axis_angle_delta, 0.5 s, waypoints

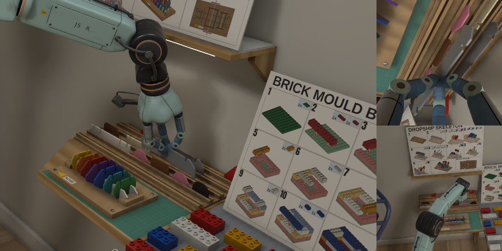R 634 0 849, 28 16 -95, 83 45 32, 0, tips 0 -9 146, 4 3 146, -5 3 145. Base. Camera 338 -958 1322, 31 87 -39, 95 -29 10

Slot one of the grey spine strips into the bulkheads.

position: -12.6 0.3 1.1; rotation: -0.53 0.84 0.12 12.5; gripper: 4.5; thumb: 0.0 3.1 -2.3; index: -3.5 -2.1 -3.9; middle: 3.5 -2.1 -3.7
base: 0.0 0.0 0.0
